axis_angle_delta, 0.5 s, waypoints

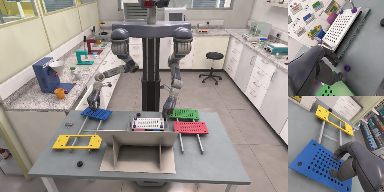R 199 -411 76, 5 -1 -100, 95 -31 5, 31, tips 15 24 124, 23 69 126, 7 70 125, -10 40 66, -21 39 59. L 236 116 48, 0 1 -100, -87 50 0, 29, tips 16 -25 124, 24 -69 126, 7 -69 125, -10 -40 66, -22 -39 59. Base. Camera 1283 -4 854, -85 -4 -52, -3 100 -2

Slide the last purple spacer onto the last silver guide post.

right position: 0.0 0.0 0.0; gripper: 3.1; thumb: 0.0 0.0 0.0; index: 0.0 0.0 0.0; middle: 0.0 0.0 0.0; ring: 0.0 0.0 0.0; little: 0.0 0.0 0.0
left position: -0.9 -1.3 -3.1; rotation: -0.62 -0.28 -0.73 0.7; gripper: 3.4; thumb: -0.1 0.2 0.0; index: 0.0 -0.3 0.0; middle: 0.0 -0.2 0.0; ring: 0.0 0.1 -0.1; little: 0.0 0.0 0.0
base: 0.0 0.0 0.0
